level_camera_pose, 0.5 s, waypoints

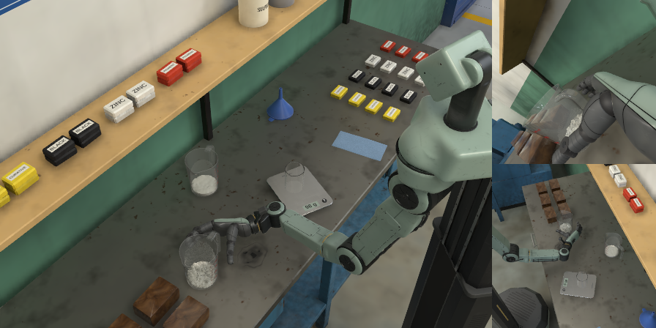R -158 1459 1087, -51 16 -85, -86 0 51, 115, tips 20 -26 140, 27 137 142, 6 137 143, -16 137 139. Camera 1539, -2 70 71, 100 3 0
R461865522449516415414500551115t500500500i500500500m500500500r500500500

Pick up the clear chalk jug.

R456866514449516416415500552115t500502501i500495503m500496502r500497502
